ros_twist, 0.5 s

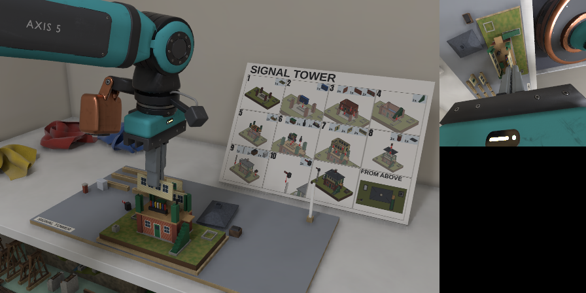R 526 -188 141, 1 7 -100, -99 16 0, 2. Camera -62 -475 450, 89 27 -36, 29 -96 2

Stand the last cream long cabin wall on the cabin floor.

twist: {linear: {x: 0.000, y: -0.005, z: -0.017}, angular: {x: 0.00, y: -0.02, z: 0.00}}
gripper: {position: 0.000}
